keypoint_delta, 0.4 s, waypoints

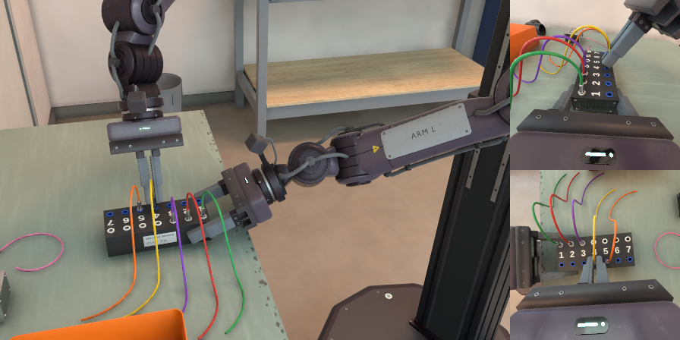R -157 487 692, 12 89 -45, -97 0 -26, 4. L -97 529 685, -90 35 -24, -26 0 97, 70. Base. Camera 550, 0 53 85, 100 -1 0

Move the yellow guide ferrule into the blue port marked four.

R499512502497498497506498499 L502504499502498486494499515 B500500500
